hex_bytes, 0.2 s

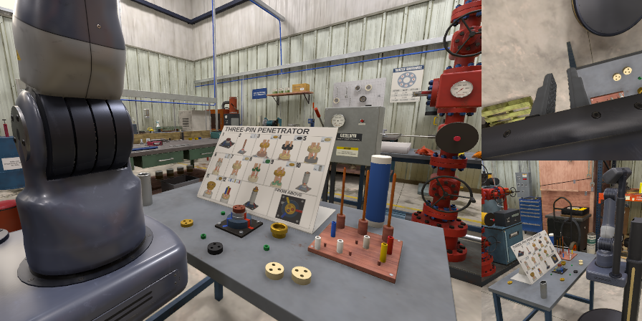R 105 -83 63, 0 100 0, -78 1 63, 19. Base. Camera 319, 0 18 98, 100 1 0

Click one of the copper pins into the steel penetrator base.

8057F98F4800800800D4A800800800
